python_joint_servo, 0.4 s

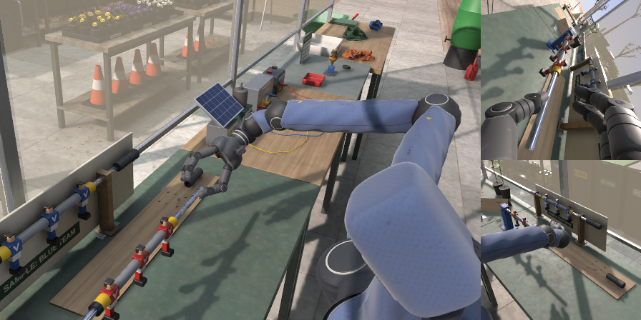R joints 60 125 -74 110 -19 61 100, 431 -701 1049, 55 70 -45, 68 -6 73, 44, tips 0 -34 177, 15 33 178, -15 32 178. Torso joints 563. Base. Camera 308 392 1739, 0 -88 -48, -99 -6 10
arm.servo_j([1.043, 2.185, -1.299, 1.920, -0.330, 1.057, 1.742])
arm.gripper.move(0.044)
arm.move_thumb(0.000, -0.034, 0.177)
arm.move_index(0.015, 0.033, 0.178)
arm.move_middle(-0.015, 0.032, 0.178)
torso.move(0.563)
base.move(0.000, 0.000, 0.000)

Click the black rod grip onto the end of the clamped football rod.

arm.servo_j([0.784, 2.185, -1.105, 1.785, -0.488, 1.086, 1.711])
arm.move_middle(-0.015, 0.033, 0.178)
